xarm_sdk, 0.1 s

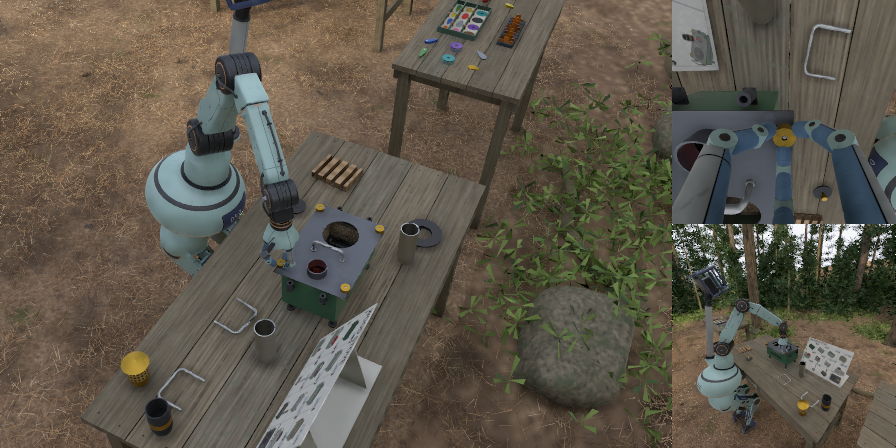R 365 -281 193, 0 -1 -100, -87 49 -1, 22, tips 0 -18 146, 17 10 147, -17 9 146. Base. Camera 955 -1329 1575, -27 65 -71, 90 42 5
arm.set_servo_cartesian([365.4, -281.2, 192.7, -179.6, -0.8, -119.3])
arm.set_gripper_position(131)
arm.move_thumb(0.0, -18.4, 146.0)
arm.move_index(16.7, 9.6, 146.8)
arm.move_middle(-17.0, 9.0, 146.4)
base.move(0.0, 0.0, 0.0)

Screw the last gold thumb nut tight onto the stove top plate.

arm.set_servo_cartesian([366.2, -280.6, 194.7, -179.6, -0.7, -119.3])
arm.set_gripper_position(48)
arm.move_thumb(0.0, -17.9, 145.5)
arm.move_index(15.9, 9.8, 146.5)
arm.move_middle(-16.4, 8.6, 145.9)
base.move(0.1, 0.0, 0.0)
